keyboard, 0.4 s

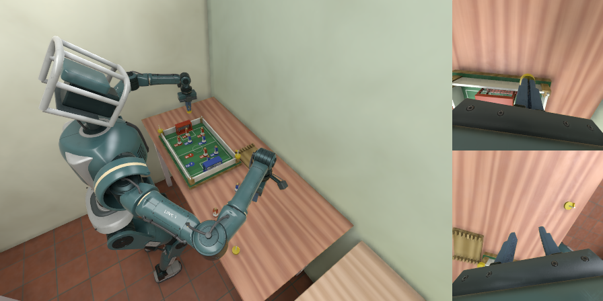R 134 717 459, 0 100 0, -41 0 -91, 46. L -236 800 1161, -1 100 -1, 91 1 42, 3. Base. Camera 925, 1 72 70, 100 -1 0

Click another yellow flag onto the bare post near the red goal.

L> d70 f9 s10 x3
